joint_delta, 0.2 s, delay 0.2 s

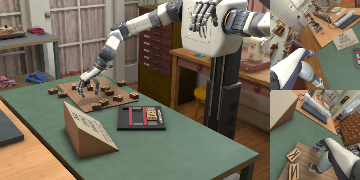R joints 54 49 -71 98 31 -70 71, 602 -266 68, -1 0 -100, 96 -29 -1, 52, tips 15 13 124, 24 80 125, 7 80 125, -10 40 66, -21 39 59. L joints 115 70 -72 108 88 -98 37, 477 346 500, 0 0 -100, -100 0 0, 96, tips 15 12 123, 21 -106 124, 4 -106 125, -13 -107 122, -28 -104 102. Torso joints 799. Base. Camera 1408 1172 744, -56 -74 -37, -80 60 1

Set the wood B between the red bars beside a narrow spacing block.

R522574501372638681277501t500500500i500500500m500500499r500499500l500500500 L500500500499500500500500
